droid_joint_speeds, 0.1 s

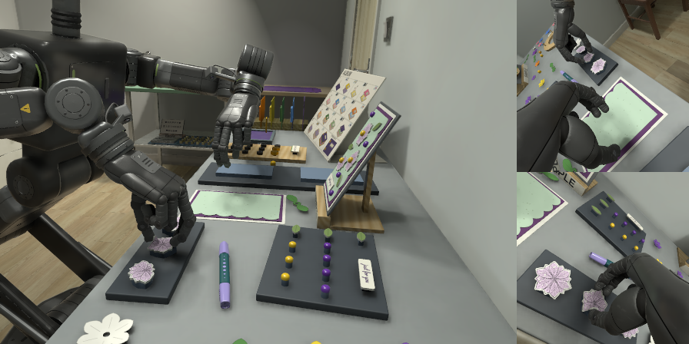R joints 71 77 -60 117 67 -62 31, 493 -332 43, 0 0 -100, 98 20 0, 27, tips 15 26 125, 24 67 126, 6 68 126, -9 40 65, -22 39 59. L joints 90 18 -69 85 96 -74 -28, 497 -54 92, 0 0 -100, 5 100 0, 49, tips 15 -15 125, 24 -79 125, 6 -79 126, -10 -40 66, -22 -39 59. Torso joints 181. Base. Camera 778 -786 325, -27 91 -32, 96 29 3

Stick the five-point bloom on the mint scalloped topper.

[-0.03, -0.01, -0.02, -0.01, -0.03, 0.04, 0.01, 0.86, 0.007, 0.011, -0.008, 0.001, -0.008, -0.010, 0.000, 0.000, 0.000, 0.000, 0.000, 0.000, 0.000, 0.000, 0.000, 0.00, 0.00, 0.00, -0.01, 0.00, 0.00, -0.01, 0.49, 0.000, 0.000, 0.000, 0.000, 0.000, 0.000, 0.000, 0.000, 0.000, 0.000, 0.000, 0.000, 0.000, 0.000, 0.000, 0.000, 0.000, 0.000, 0.00]
